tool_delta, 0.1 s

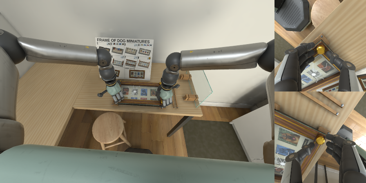R 157 586 336, 0 100 -3, 47 -3 -88, 32, tips 0 -25 144, 23 24 146, 0 24 146, -23 23 146. L -140 586 365, 3 100 -3, -64 4 76, 33, tips 0 26 145, 23 -24 146, 0 -24 147, -23 -24 146. Base. Head 4 54. Camera 646, 0 82 58, 100 0 0

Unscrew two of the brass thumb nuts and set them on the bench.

R502495500500498553499t500499500i500500500m500500500r500500500 L500497500500502553500t500500500m500500500r500499500 B500500500 E499500
